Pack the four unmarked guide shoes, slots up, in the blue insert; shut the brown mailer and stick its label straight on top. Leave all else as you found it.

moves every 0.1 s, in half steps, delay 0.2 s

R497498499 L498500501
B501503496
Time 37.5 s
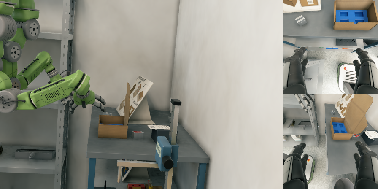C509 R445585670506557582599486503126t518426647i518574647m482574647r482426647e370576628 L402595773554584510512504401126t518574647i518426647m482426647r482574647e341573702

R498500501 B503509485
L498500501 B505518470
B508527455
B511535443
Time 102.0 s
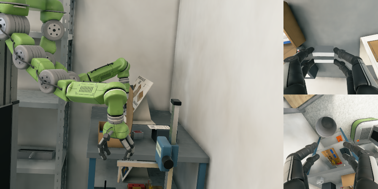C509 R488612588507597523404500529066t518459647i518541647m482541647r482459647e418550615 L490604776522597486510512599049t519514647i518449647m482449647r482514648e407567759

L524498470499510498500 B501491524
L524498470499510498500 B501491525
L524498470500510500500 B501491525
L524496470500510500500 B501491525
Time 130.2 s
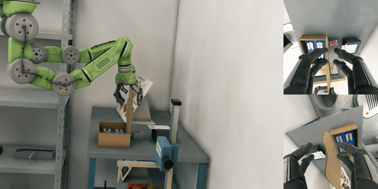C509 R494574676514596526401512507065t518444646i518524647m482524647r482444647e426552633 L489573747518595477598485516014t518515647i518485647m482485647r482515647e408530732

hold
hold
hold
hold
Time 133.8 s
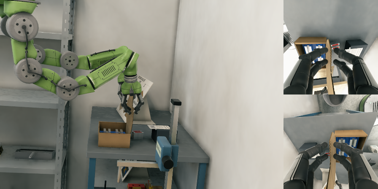C509 R497585679513595527401515494014t518485647i518515646m482514646r482485646e425558633 L489585746518595477598485516014t518515647i518485647m482485647r482515647e407537731

Rt500503500i500498500m500498500r500502500 Lt500497500i500503500m500504500r500497500
Rt500505500i500495500m500495500r500505500 Lt500495500i500505500m500506500r500495500
Rt500505500 Lt500495500i500505500r500495500
Rt500505500i500495500m500495500r500505500 Lt500495500i500505500m500506500r500495500
Rt500505500i500495500m500495500r500505500 Lt500495500i500505500m500506500r500495500
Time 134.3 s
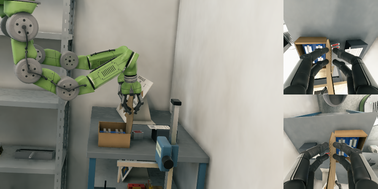C509 R497585679513595527401515494006t518489647i518511647m482511647r482488647e425558633 L489585746518595477598485516006t518511647i518489647m482489647r482511647e407537731

Rt500505500i500495500m500495500r500505500 Lt500495500i500505500m500503500r500495500
Rt500500499i500495500m500499500r500505500 L496498498t500495498i500507497m500508496r500493497
Rt500506497i500492496m500492496r500508496 Lt500485492i500522488m500523487r500479488
Rt500517491i500478487m500477487r500522487 Lt500477485i500534477m500535476r500467477
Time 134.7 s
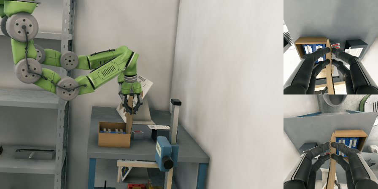C509 R497585679513595527401515494000t518492647i518508647m482508647r482492647e425558633 L489585746518595477598485516000t518507647i518492647m482492648r482508647e407537731

Rt500526485i500467477m500465477r500533477 Lt500474483i500536474m500537473r500464474
R497496499500502500500t500527483i500465475m500463474r500535475 Lr500465475
R494496499500514500500 L493494497500486500500m500536475
R490496499499528503500m500465475 L487494494498470501500
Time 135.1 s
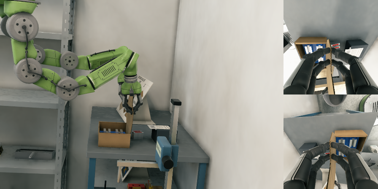C509 R497585679512595527401514494000t518494646i518506646m482506646r482494646e425558633 L489586746518596477598485516000t518506646i518493646m482494646r482506646e407537731

R484496501501546504500 L481492489498452504500
R481496503502562506500 L477492486497438507500
R480496506503570508500 L477494484495428508500
R479498509504574509500 L481496482493424507500
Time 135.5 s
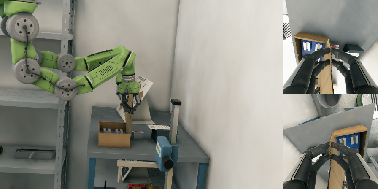C509 R495585679516596523402512518000t518494646i518506646m482506646r482494646e423559633 L487585745521596481591488540000t518506646i518494646m482494646r482506646e404540729

R480498510505576508500 L485498481490424507500
R483498514507576507500 L487498480490424507500
R484498515509576506500 L489496479492424505500
R485498517508574505500 L490494478492424503500
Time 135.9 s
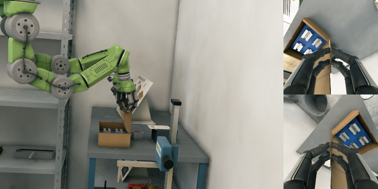C509 R492585681522596515430505571000t518494646i518506646m482506646r482494645e418557635 L483585742524596490552496586000t518506646i518493646m482494646r482506646e397544723

R482500516506572498500 L489496476493426497500
R479502516506568494500e482506512 L487498477495430492500
R471506514508560483500e467524505 L480500480496438483500e484510487
R463512512510554475500 L471506481498444475500
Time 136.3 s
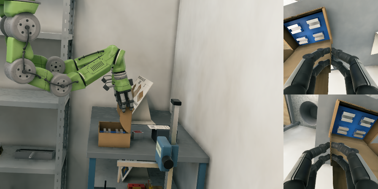C509 R489585684528596506475501597000t518494646i518506646m482506646r482494645e415556637 L482586738528596500501500600000t518506646i518493646m482493646r482506645e392546718

R452520507513542461500 L456516481500456460500t500476484m500537474r500467477
R442528499513530451500 L445524481500468450500
R438538493512514445500 L440532484502484444500
R443546490509504441500 L442540488507496441500
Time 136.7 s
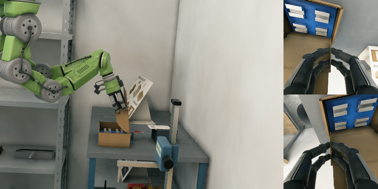C509 R482588686548588502504496600000t518494645i518506646m482506646r482494645e405563635 L476588735546588510471504596000t518506645i518493646m482493646r482506645e379554712

R449554488506496439500 L447550492511504440500
R455560486503492438500 L452556493514508441500
R462564486498490439500 L461560495518510440500
R471566488497490440500 L466562496519512442500
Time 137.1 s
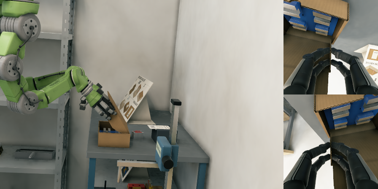C509 R471597684582556506501488599000t518494645i518506646m482506646r482494645e383576614 L464597733581557515473513596000t518506645i518493646m482494646r482506645e340571703

R478556493497490452500 L475552498517508453500
R485544495496492464500 L481540503514504467500
R492526498497496481500 L491520504510502482500
L497506502505500492500
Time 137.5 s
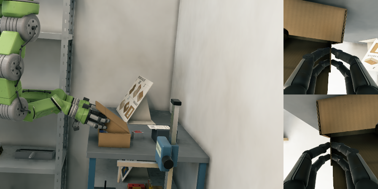C509 R466606682596526510492491599000t518494645i518506646m482506646r482494645e380579605 L459607733595526514483509598000t518506645i518493646m482494646r482506645e328578699

R499506498499498498500
hold
hold
hold
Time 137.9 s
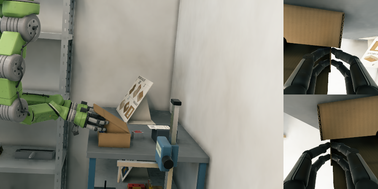C509 R466607683597523511491492599000t518494645i518506646m482506646r482494645e380579604 L459608733596523515483507598000t518506645i518493646m482494646r482506645e327579699

R499504498
L503496501
hold
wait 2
Rt500513493i500480489m500480489r500519490 Lt500487493i500520489m500520489r500481490
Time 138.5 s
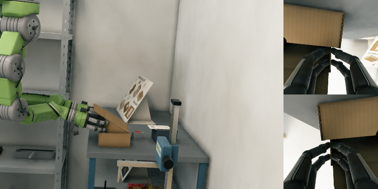C509 R466607683597523511491492599000t518494645i518506646m482506646r482494645e380579604 L459608733596523515483507598000t518506645i518493646m482494646r482506645e328579699

Rt500501500i500499500m500499500r500501500 Lt500499500i500501500m500501500r500499500
Rt500499500i500501500m500501500r500499500 Lt500501500i500499500m500499500r500501500
Rt500499500i500501500m500501500r500499500 Lt500501500i500499500m500499500r500501500
Rt500499499i500501499m500501499r500498499 Lt500501499i500499499m500499499r500501499
Rt500499499i500502500m500501499r500497500 Lt500502499i500498499m500498499r500501499
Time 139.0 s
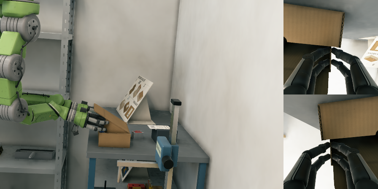C509 R466607683597523511491492599000t518492646i518508646m482509647r482492646e380579604 L459608733596522515483508598000t518508646i518492646m482492647r482509647e328579699

Rt500492499i500509500m500508499r500491500 Lt500509500i500491500m500491500r500508500
Rt500490500i500509501m500510500 Lt500511500r500510500
Rt500490501m500507501r500493501 Lt500510500i500493501
Rt500497501 Lt500503500r500504500
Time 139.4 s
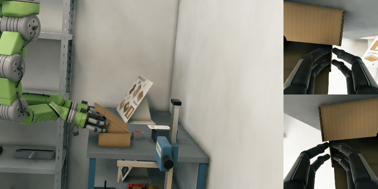C509 R466608683597523511491492599010t518486646i518513646m482513646r482487646e380579604 L459608733596522515483508598011t518515646i518487646m482487646r482513646e328579699

R493494497497500502500 L487494499502502506500t500499501r500500501
R480488494494496509500t500502500 L468482499505506516500t500497501m500499500e480488487
R471484485489494517500 L453468495495502525500
R470480472486492523500 L449452488472490530500
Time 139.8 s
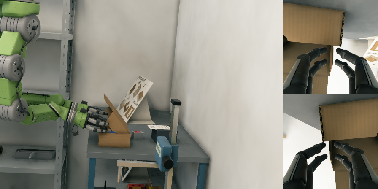C509 R465607682596524511490494599021t518481647i518517647m482518647r482483647e380579603 L458607733596525514484506599021t518519646i518483646m482483647r482519647e325578697

R471476464487488528500 L449442483454480532500
R483476452489486534500 L461438480445468529500
R492474441489486538500 L472438480441460527500
R506472439491486542500 L485438477438452526500
